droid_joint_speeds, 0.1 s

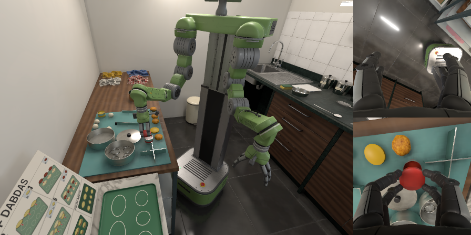R joints -10 -1 46 69 113 160 69, 497 -116 89, -5 4 -100, 62 78 0, 42, tips 19 -28 147, 18 30 147, -18 30 147, -18 -29 147. L joints 44 -27 71 66 56 -143 102, 343 454 83, 0 0 -100, 0 -100 0, 126, tips 18 74 147, 18 -74 147, -18 -74 147, -18 74 147. Torso joints 702. Base. Camera 975 544 708, -63 -56 -54, -68 74 3

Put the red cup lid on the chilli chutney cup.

[0.01, 0.03, 0.00, -0.10, 0.16, -0.09, 0.09, 0.78, 0.000, 0.000, 0.000, 0.000, 0.000, 0.000, 0.000, 0.000, 0.000, 0.000, 0.000, 0.000, 0.00, -0.02, 0.10, -0.03, 0.09, -0.12, 0.09, 0.00, 0.000, 0.000, 0.000, 0.000, 0.000, 0.000, 0.000, 0.000, 0.000, 0.000, 0.000, 0.000, -0.030, 0.000, 0.000, 0.00]
